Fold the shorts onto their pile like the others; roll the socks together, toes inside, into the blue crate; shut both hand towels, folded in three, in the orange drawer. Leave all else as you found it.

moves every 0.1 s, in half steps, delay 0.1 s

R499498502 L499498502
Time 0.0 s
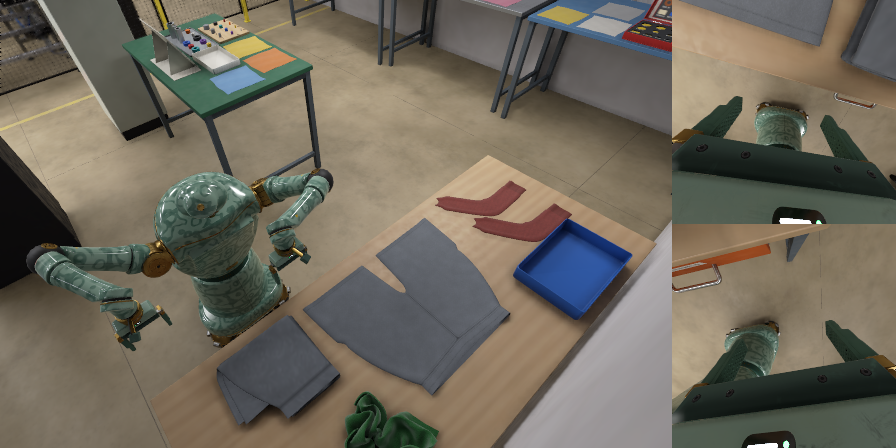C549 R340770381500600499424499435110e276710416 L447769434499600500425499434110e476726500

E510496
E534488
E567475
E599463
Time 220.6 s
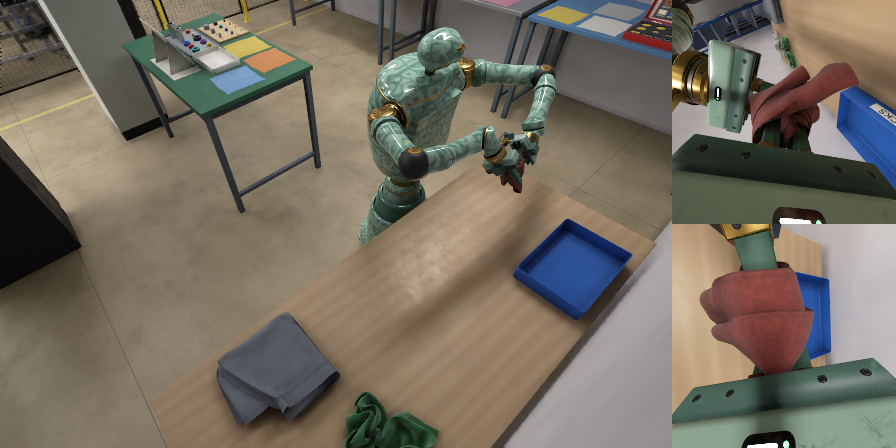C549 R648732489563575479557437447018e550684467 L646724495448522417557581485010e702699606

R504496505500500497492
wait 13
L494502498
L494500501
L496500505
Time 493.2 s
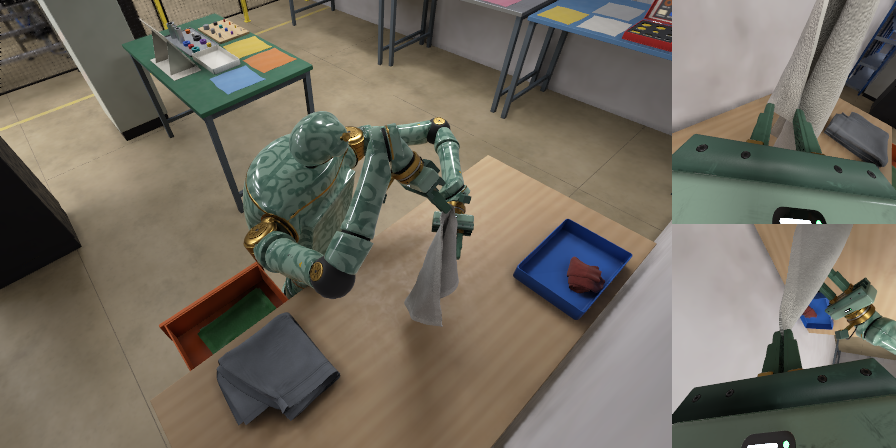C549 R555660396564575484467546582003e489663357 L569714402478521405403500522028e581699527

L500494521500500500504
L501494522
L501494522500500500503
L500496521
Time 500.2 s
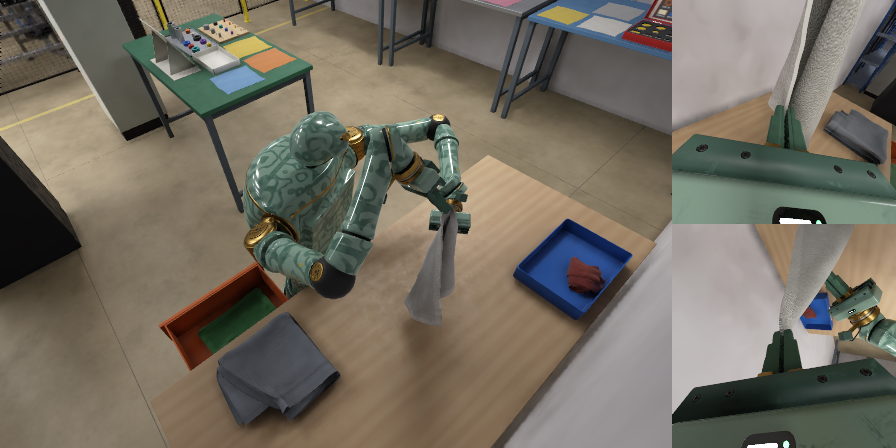C549 R555660396564575484465547581003e489663357 L567714403478523405403501523003e581696528

R504506491498492501500 L518490524515500489500e493454516
R504508491498492501500 L519490526518500487500e492450509
R503510489498492501500 L521488525520500486500
R505510488498492501500 L521486525519498489500
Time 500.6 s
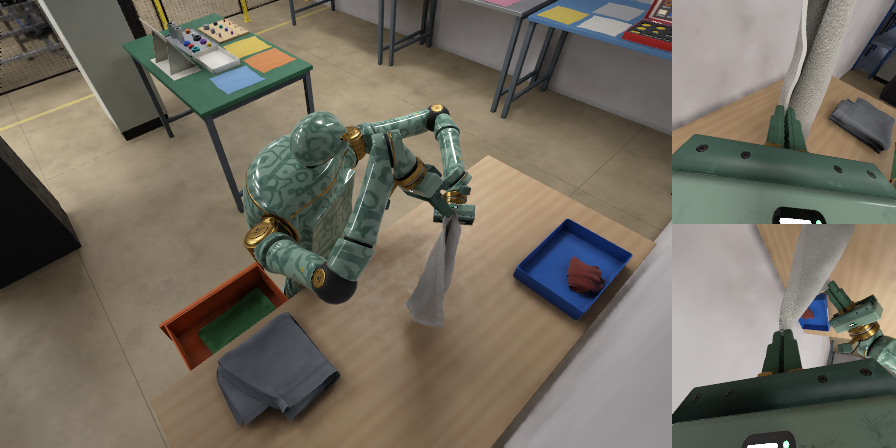C549 R556662394564575486461547579003e490666356 L571712408480535408403506523003e579687531

R506508490498492501500 L520486523519498489500
R506508490498492501500 L517486522520500486500
R504508491498492501500 L516484521520500486500
R503510489497492502500 L517482518518500487500
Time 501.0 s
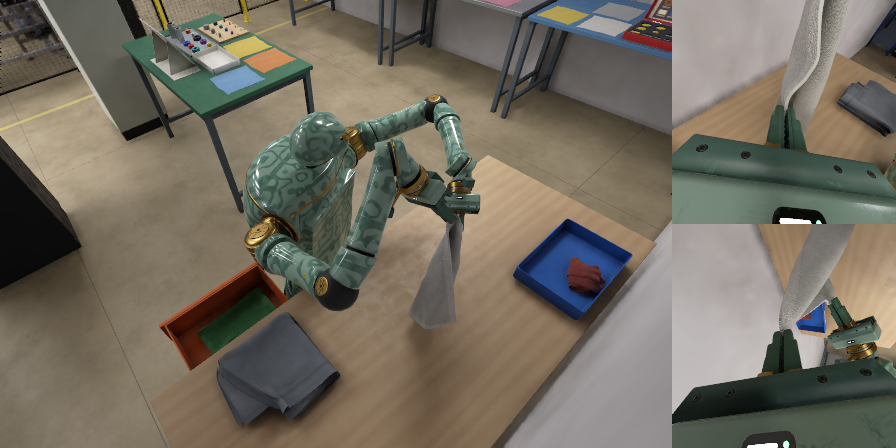C549 R558664391565576489457548576003e491671354 L575710413485549414403511524003e577680533

R503510489497492502500 L514482517518500487500
R505510488498492501500 L514482517518500487500
R505508488498492501500 L515480514517500486500
R506510490498494501500 L511480512516500484500
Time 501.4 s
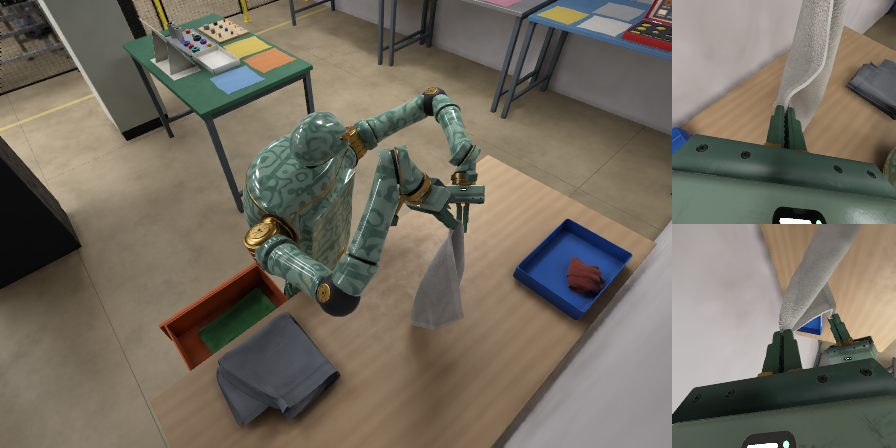C549 R559667389564576492452549573003e492675353 L579706417490561422405517525003e575673532

R504508491498494501500 L513478511515498482500
R503510489498494501500 L513476511515498482500e486462487
R503508489498494501500 L513476511515498482500e482458489
R505510488498494501500 L512476509515498482500
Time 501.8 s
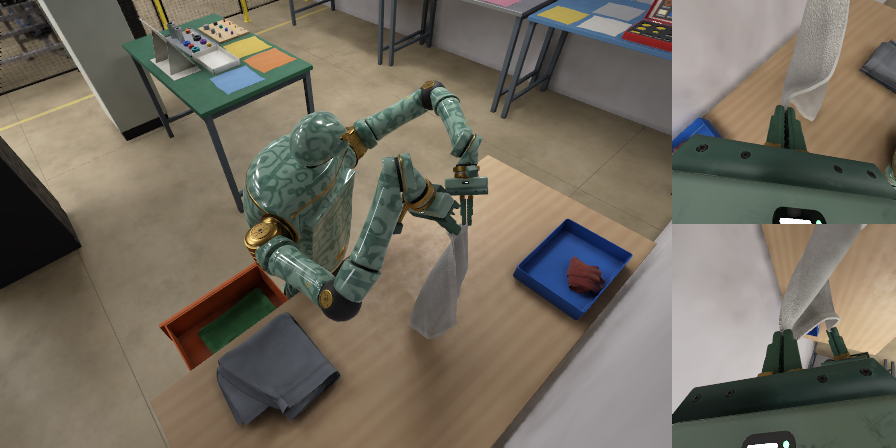C549 R560669386564577494448549570003e492678352 L582701420499571429407525527003e573666530

R506510490498494501500 L512474509513498483500
R504510491498494501500 L512472509513498483500
R504508491500494500500 L514472508515500482500
R503508489500494500500 L514470508515500482500
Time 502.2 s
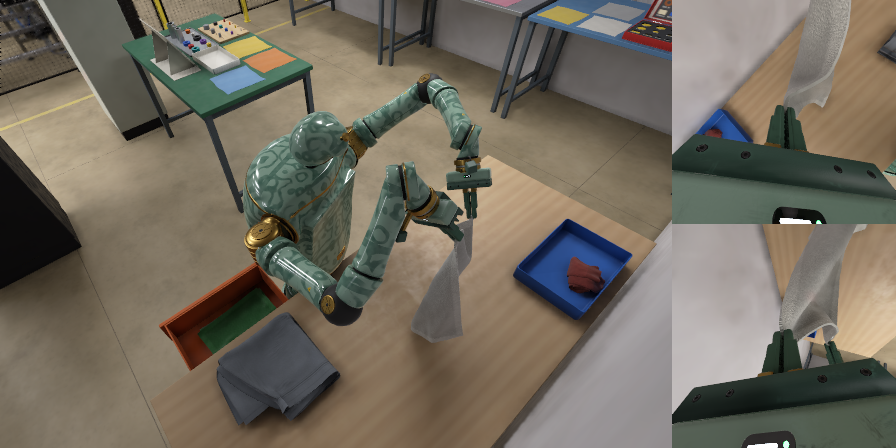C549 R561671384564577496445549567003e493682351 L585696421509577437410534529003e569658528

R505510488498494501500 L513468506513498483500
R505510488498494501500 L513468506513498483500
R504510491498494501500 L510468506515498482500
R504510491498494501500 L509466504515498482500
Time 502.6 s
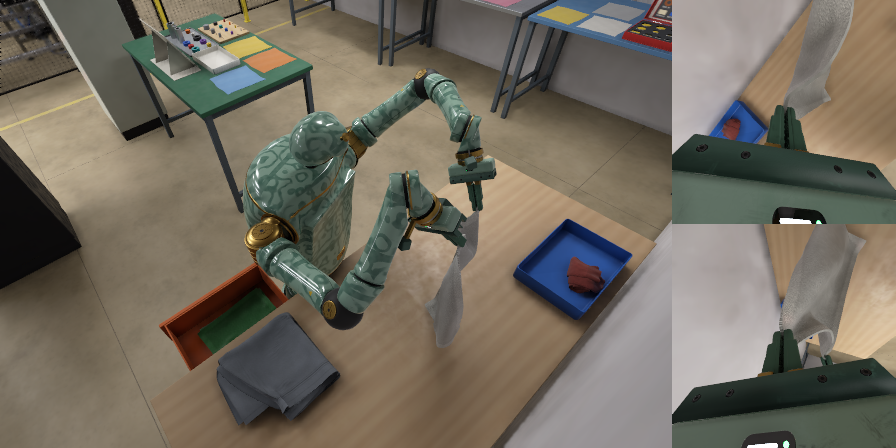C549 R563673381563577498442549565003e493686351 L588690423519582446415541532003e566652524

R503510489498494501500 L511466503515498482500
R503510489498494501500 L511466503513498483500
R504508491498496501500 L510468501512500484500
R503506494498496501500 L507470500511500487500
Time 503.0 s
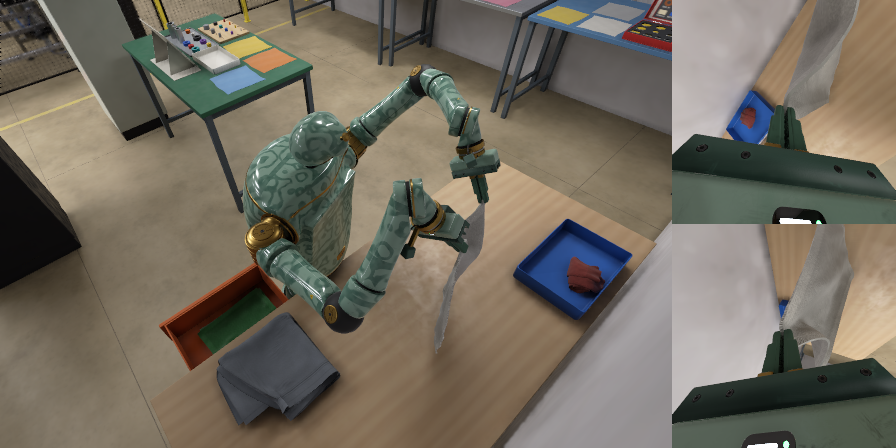C549 R564676379563578500439549562003e494689350 L590683424530584455420548536003e562646519

R502506496 L504476500508498491500
R501504497500498500500 L502484499505498493500e484484488
R499500498500498500500 L501492502
L501496502501500497500
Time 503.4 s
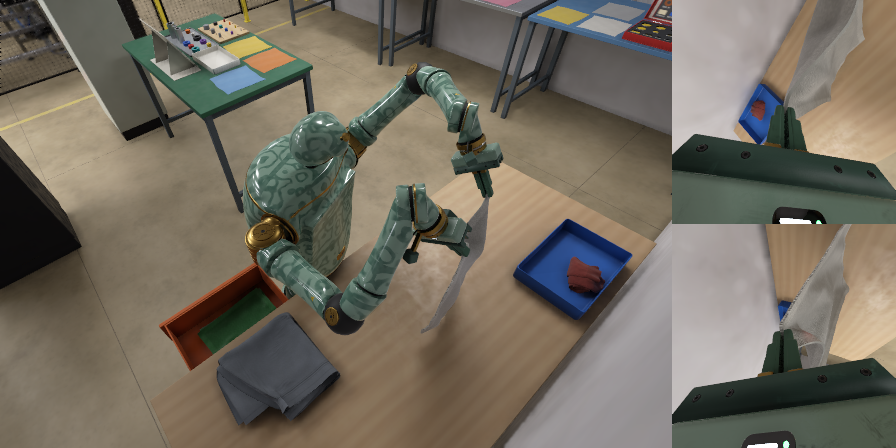C549 R564678377563578501437549560003e494691350 L591678423537584461424551539003e559643515

hold
hold
hold
R498500501
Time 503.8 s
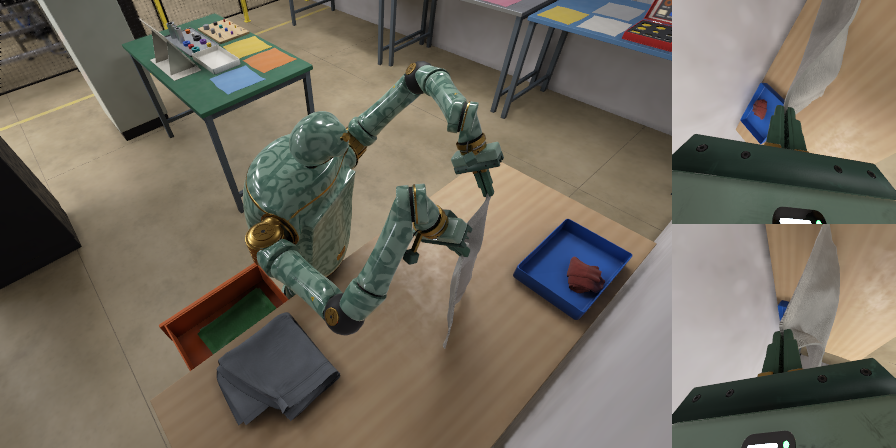C549 R564677377563578501437549560003e494691350 L592678424538584462424552539003e558642515

hold
hold
hold
hold
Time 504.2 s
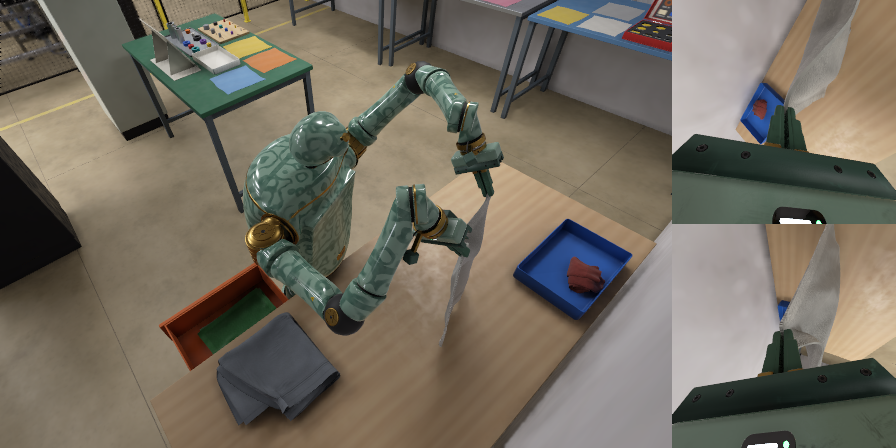C549 R564678377563578501437550560003e494691350 L592678424538584462424552539003e558642515

hold
hold
hold
hold
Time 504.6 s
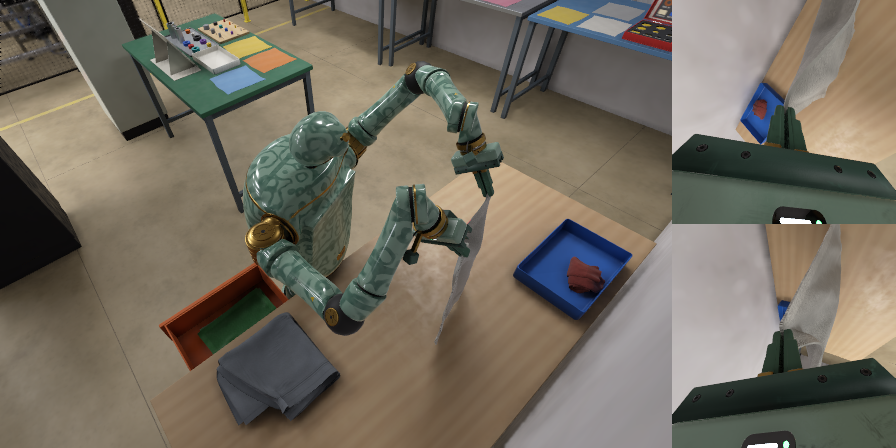C549 R564678377563578501437549560003e494691350 L592678424538584462424552539003e558642515

hold
hold
hold
hold
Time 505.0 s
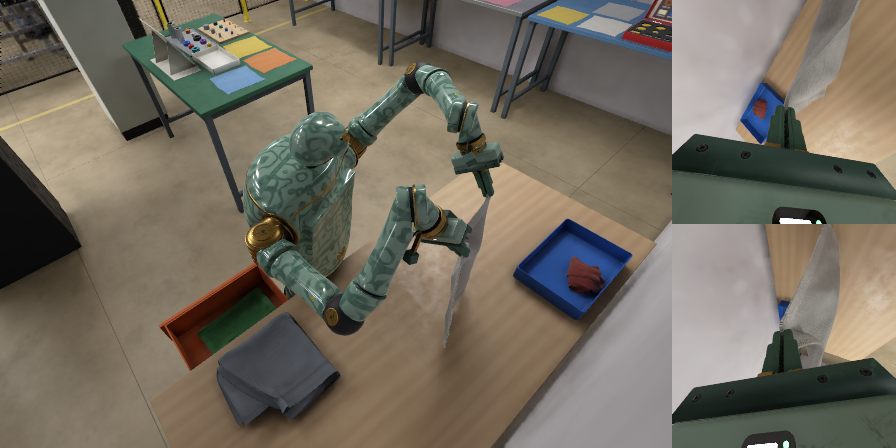C549 R564678377563578501437549560003e494691350 L592678424538584462424552539003e558642515

hold
hold
hold
hold
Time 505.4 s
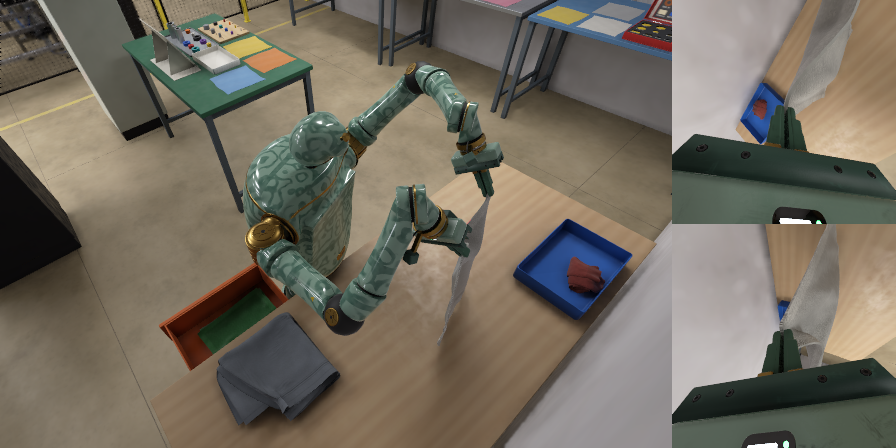C549 R564678377563578501437549560003e494691350 L592678424538584462424552539003e558642515

hold
hold
hold
hold
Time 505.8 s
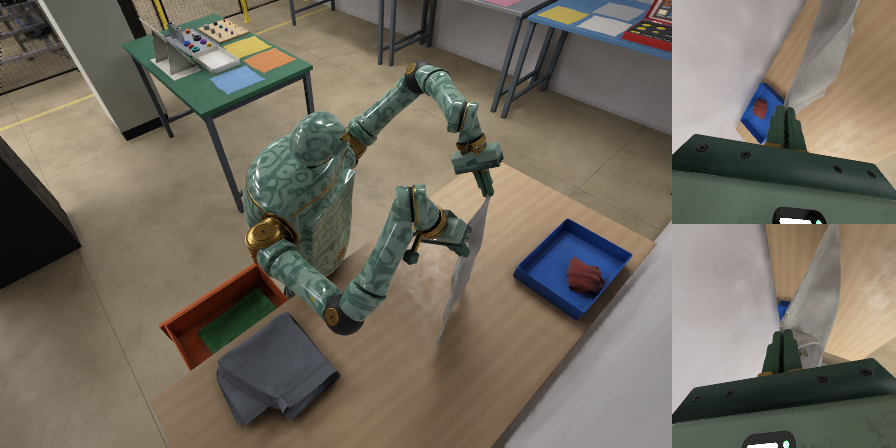C549 R564678377563578501437549560003e494691350 L592678424538584462424552539003e558642515

hold
hold
hold
hold
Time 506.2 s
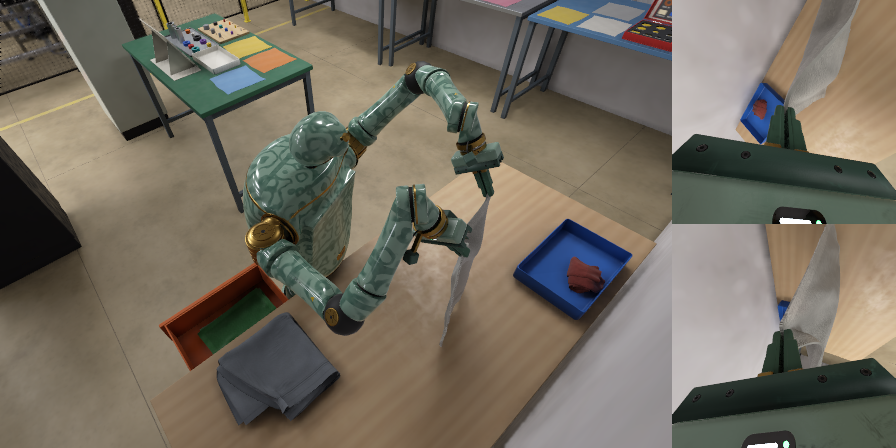C549 R564678377563578501437549560003e494691350 L592678424538584462424552539003e558642515

hold
hold
hold
hold
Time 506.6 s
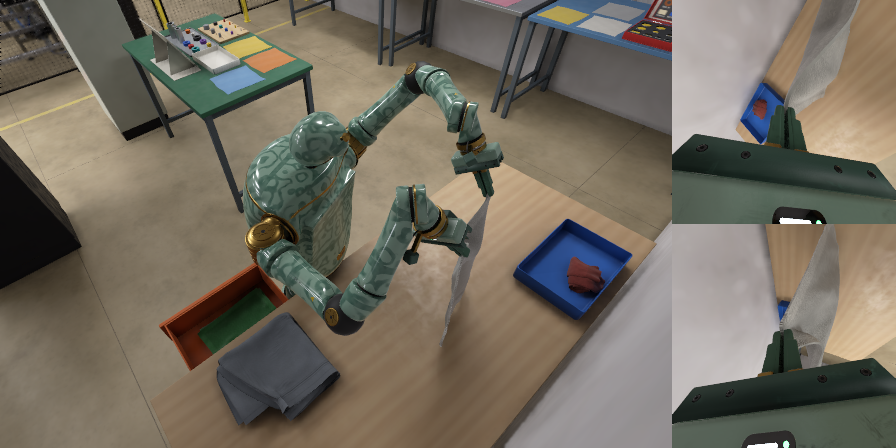C549 R564678377563578501437549560003e494691350 L592678424538584462424552539003e558642515

hold
hold
hold
hold
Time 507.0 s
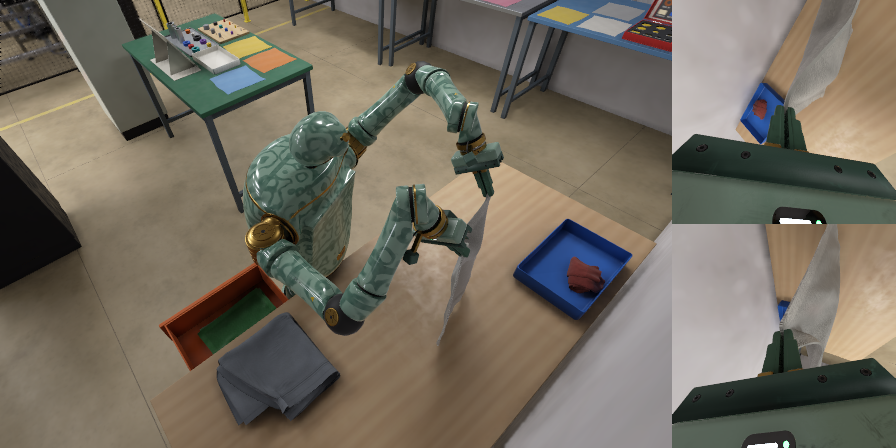C549 R564678377563578501437549560003e494691350 L592678424538584462424552539003e558642515

hold
hold
hold
hold
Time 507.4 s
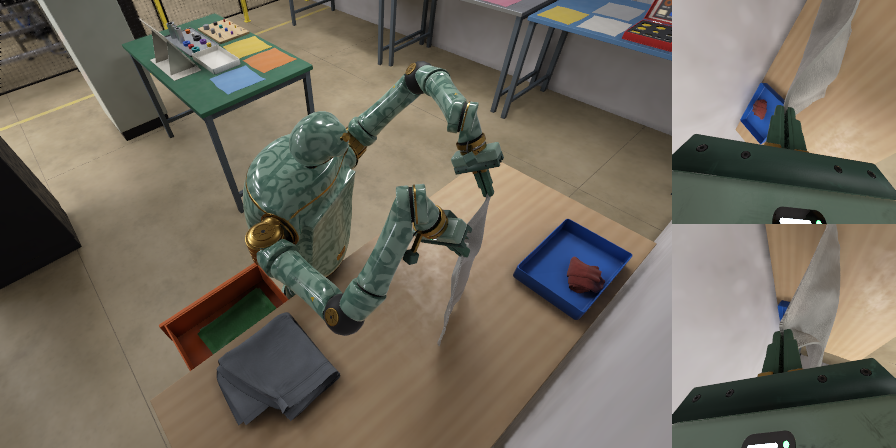C549 R564678377563578501437549560003e494691350 L592678424538584462424552539003e558642515

hold
hold
R502498499 L502498499
R507498496 L505498497
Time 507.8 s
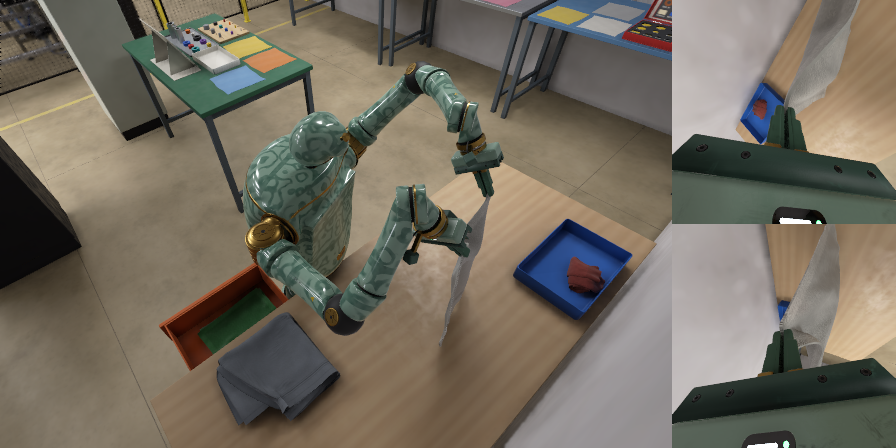C549 R564678377563578501437549560003e494691350 L592678424538584462424552539003e558642515

R509500492498500501500 L510500494502500499500
R513500490 L515500494502500496500
R515500489497500502500 L517500493
R516500491 L517500493501500497500
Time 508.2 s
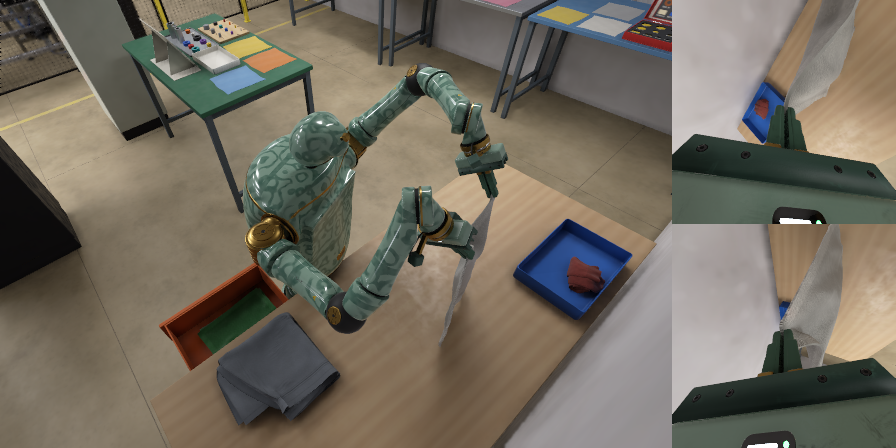C549 R567678375562579501437549560003e495691351 L594678422539584463425553539003e559643513

R515500489 L519500494501500497500
R514500488497502499500 L518500495501500495500
R514500488496502500500 L515502494
R513502490497500502500 L515502494501498497500
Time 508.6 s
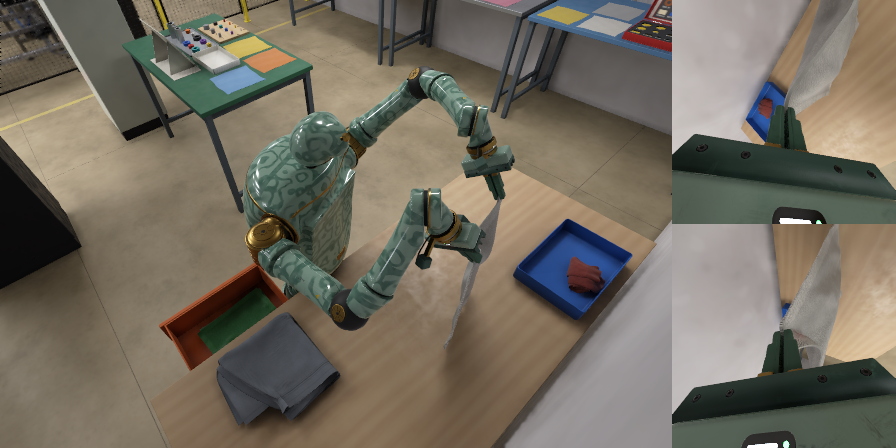C549 R571678373561579498437550559003e497691353 L598678421541584463426554540003e560644511

R510504490e509506508 L514504496501498497500
R509508488498500501500e509512508 L514508496
R508514491 L512514497
R508520493 L511520498
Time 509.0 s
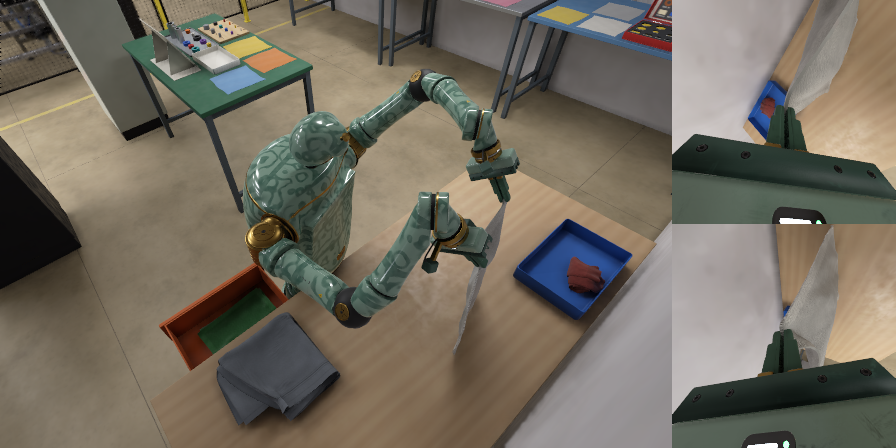C549 R573680370560580497436550559003e499692355 L602680419542583464426554539003e561645509

R502526496 L505526501501500502500
R496530500502500503500 L498532504502500503500
R485536506504498507500 L486536508503500505500
R476542511502498508500 L477540513504500507500e503502512
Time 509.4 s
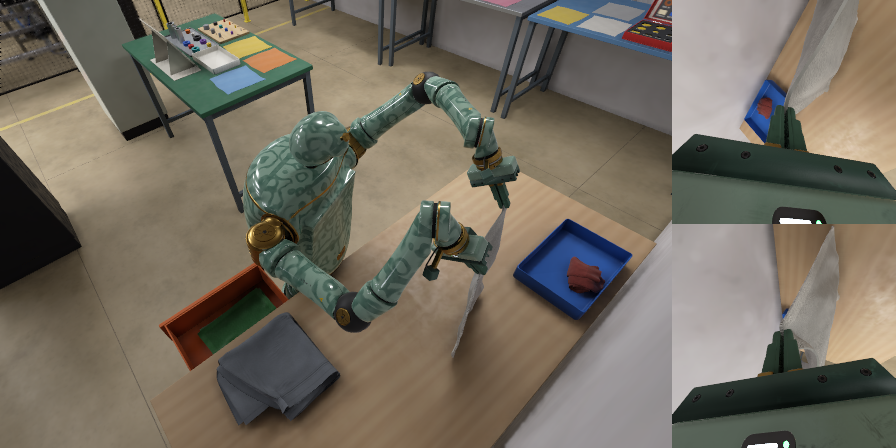C549 R573686369559581498436549559003e499697355 L603686420541584465425553540003e563647509

R470544515502496508500 L472544519504502507500e500500516
R466546517502494508500 L468544521503502505500e502502520
R464550521500492507500 L462548522506500506500
R458550524500492507500 L458550524504500507500
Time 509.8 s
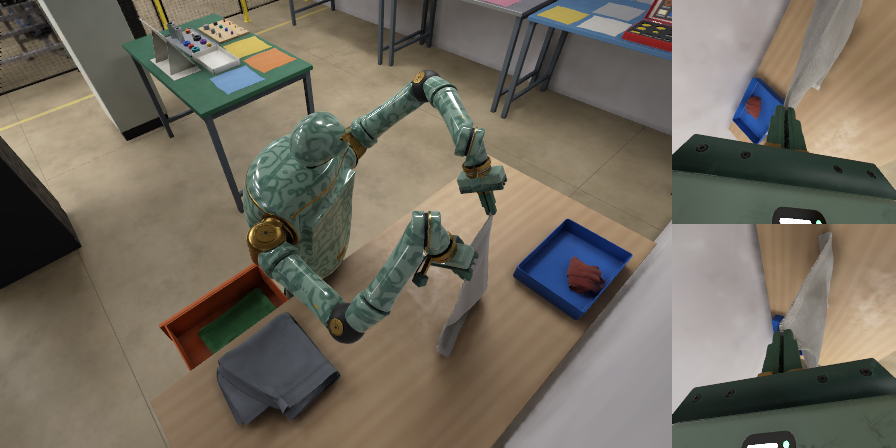C549 R567696373555583501432545558003e495703351 L597696423537587467423548542003e563648512

R455552526500492507500 L457550525504502507500
R455552526500492507500 L455550526503502505500
R457550525502494508500 L455550526504500507500
R457550525504496507500e475532489 L455548526504500507500
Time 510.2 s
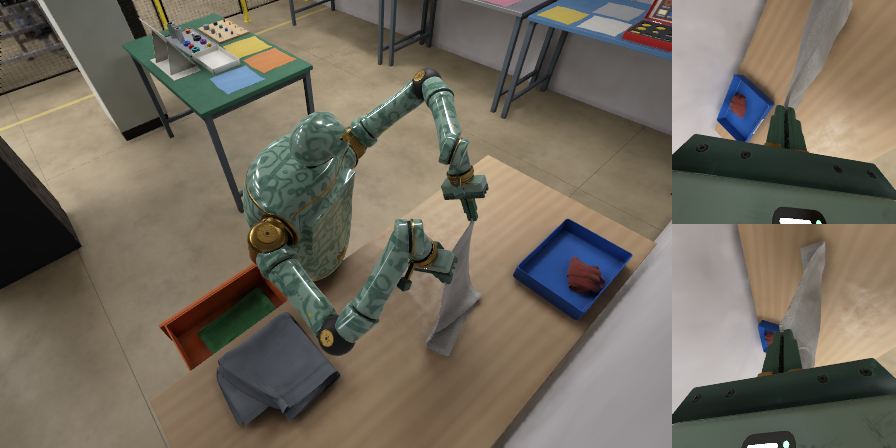C549 R558707378552586503427542554003e488709346 L587707429533589469421544543003e564649517

R457550525505496509500e476532491 L455548526505502509500
R455548526503496510500e474528492 L455548526505502509500
R455548526502496508500e473524490 L455548526505500509500
R455548526502498508500e474526492 L455548526504500507500
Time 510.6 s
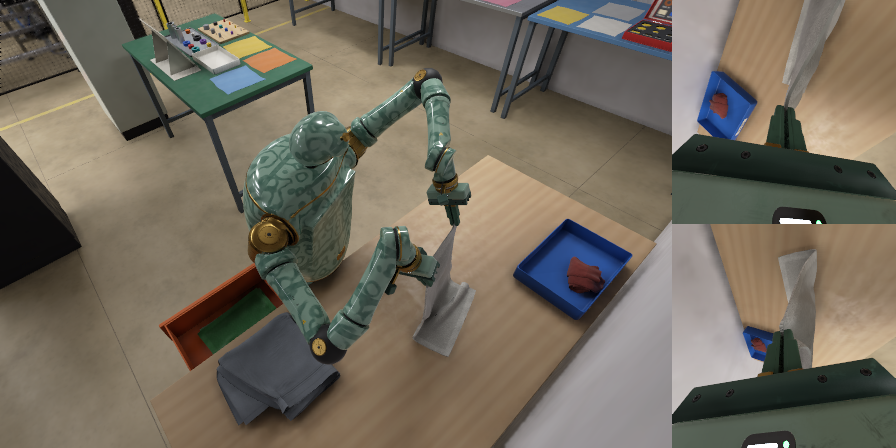C549 R549718384547588506424537553003e483716344 L578718434528592472419538545003e565650520

R454548524505498509500e473526493 L455548526506500506500
R457546525505496509500 L457546525505502509500
R457546525503496510500 L455546526505502509500
R457546525503496510500 L455546526505500509500
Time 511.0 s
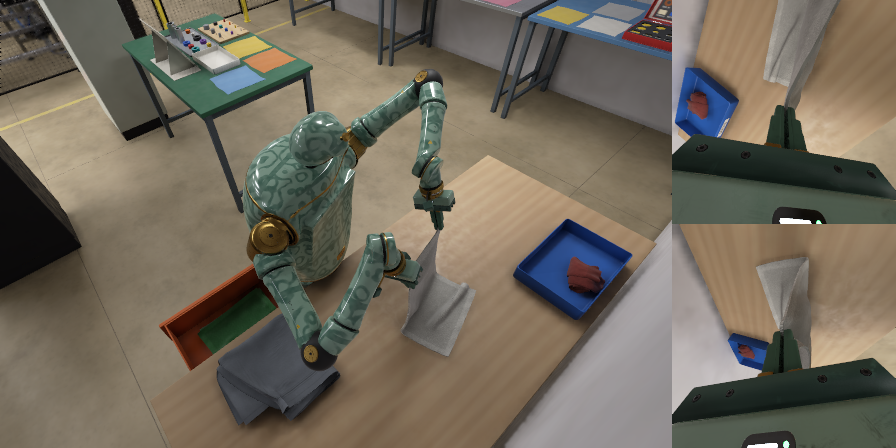C549 R539729389542590509421531552003e477722343 L569729440523594475417532546003e566651520

R457546525505498509500 L457544525505500509500e502504492
R456544523505498509500 L457544525506500510500
R457542525506498510500 L458542524506502510500
R458542524506498510500 L458542524506502510500
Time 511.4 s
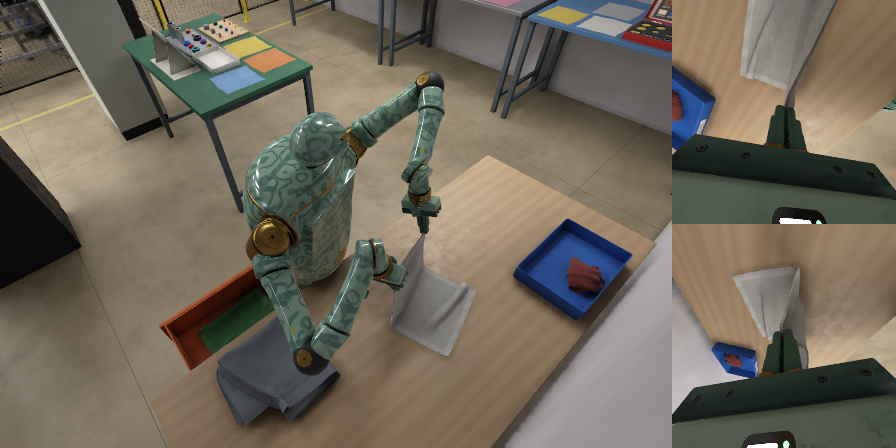C549 R530739394536592513418525552003e471727342 L559739445517596479415525547003e567653519

R458542524506498510500 L458542524506500510500
R458540524506498510500 L458540524506500510500
R464536521506498510500e480528509 L462536522506500510500
R469530518505498509500 L467530519505500509500
